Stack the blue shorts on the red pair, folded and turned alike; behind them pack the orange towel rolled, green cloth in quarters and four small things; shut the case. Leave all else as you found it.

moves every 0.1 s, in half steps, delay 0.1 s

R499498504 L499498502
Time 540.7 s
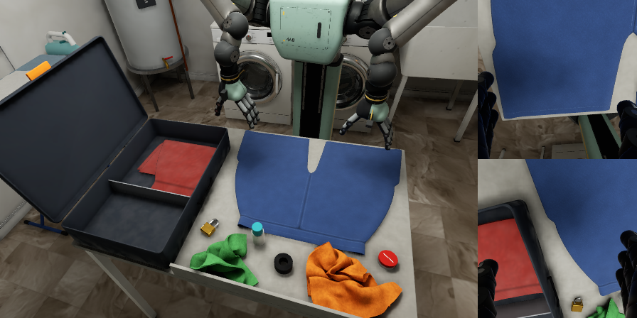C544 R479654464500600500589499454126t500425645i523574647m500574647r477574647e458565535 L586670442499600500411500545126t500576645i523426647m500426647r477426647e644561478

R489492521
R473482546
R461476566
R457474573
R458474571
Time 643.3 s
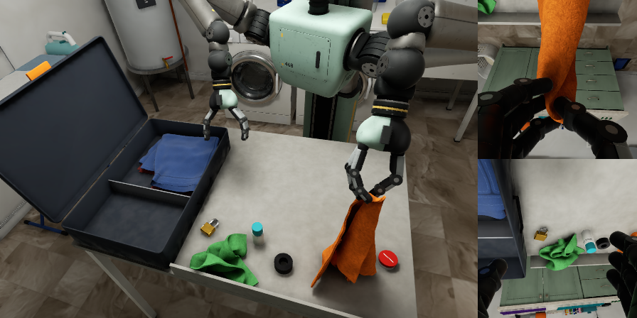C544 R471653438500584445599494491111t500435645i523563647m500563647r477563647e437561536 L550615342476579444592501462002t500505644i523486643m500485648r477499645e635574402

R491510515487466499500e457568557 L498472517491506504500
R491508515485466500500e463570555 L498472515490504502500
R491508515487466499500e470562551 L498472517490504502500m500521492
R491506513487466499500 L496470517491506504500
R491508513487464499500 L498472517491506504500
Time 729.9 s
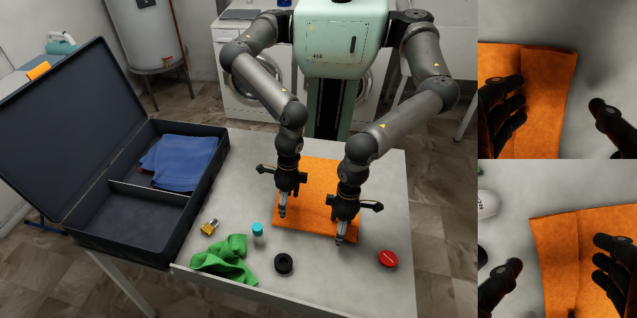C544 R517690395497599490530510595075t500453645i523546647m500546647r477546647e485600464 L555701374497599490470489405070t500545646i523456647m500457647r477457647e617618422

L500492500e488492501
L500494500e488492501
L500494500e490490501
L500494500e487488499
L501488506506500499500e478484502
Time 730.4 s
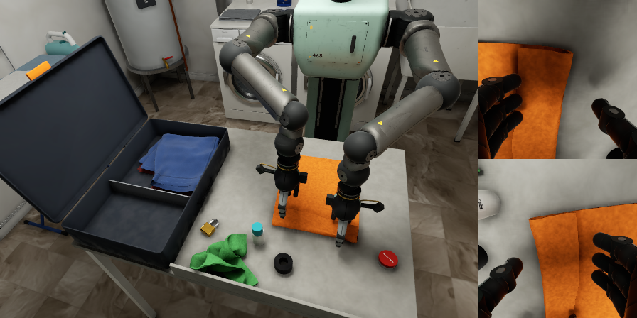C544 R517691395497599490530510595075t500453645i523546647m500546647r477546647e485600464 L555700374497599490470490405075t500547645i523454647m500454647r477454647e616615422

L502478508512500497500e464480505
L502474508e470482506
L501474506e488482503
L501474504e492480502
L503478503e492482502
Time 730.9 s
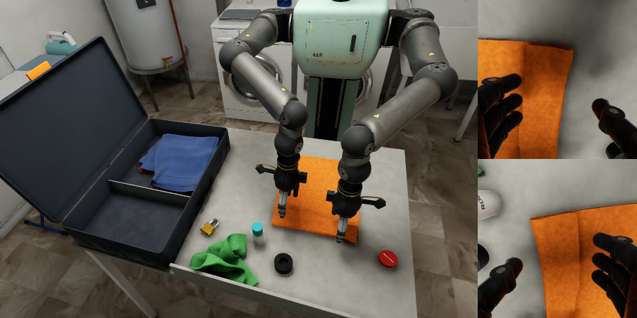C544 R517691395497599490531510595075t500453645i523546647m500546647r477546647e485599464 L555695375498600495469495405075t500547645i523454647m500454647r477454647e612609422

L500476502
L501482504
L501486504
hold
hold
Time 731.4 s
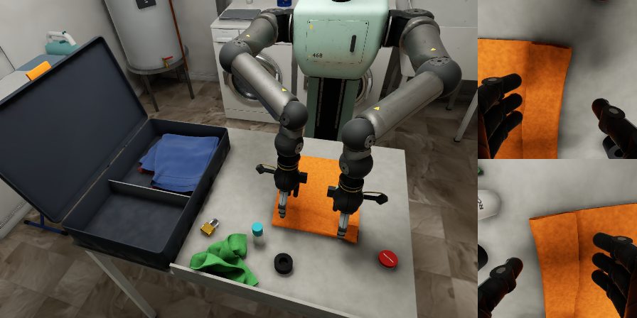C544 R517690395497599490530510595075t500453645i523546647m500546647r477546647e485600464 L555690375498600495469495405075t500547645i523454647m500454647r477454647e613605423

hold
hold
R498514499506500499500t500498500i500502500m500502500r500502500 L501514506504500499500t500502500i500498500m500498500r500498500e479500505
R496528493512500497500e543514483 L502530508507500496500e463504509
R495536489514500497500i500502500m500502500e557518479 L502536508509500496500e457510509
R495532487513500495500 L502534508510500498500e459514510
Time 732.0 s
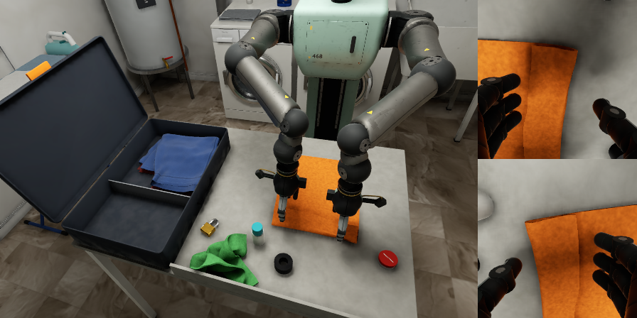C544 R516695394498600496530504595078t500451645i523547647m500547647r477547647e489601463 L555695375500600499469499405078t500549645i523453647m500453647r477453647e610605423

R496536491513500495500 L504536509510500498500e458518513
R496532493512500497500 L502532508508500498500e459518510
R499518496506500499500 L501518506
hold
hold
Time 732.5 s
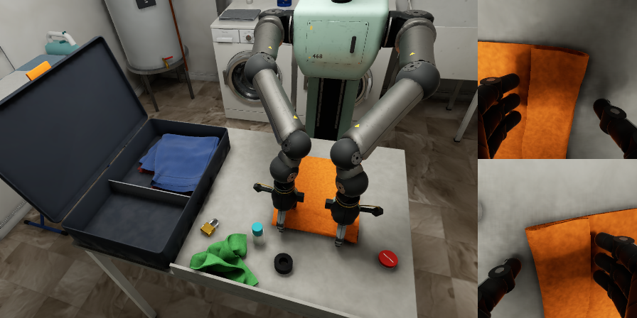C544 R515702391502600505531494595079t500451645i523548647m500547647r477547647e503609458 L555702376501600505469506405079t500549645i523452647m500452647r477452647e602608425

hold
hold
R499500504
L503500503
R499500502 L503500505
hold
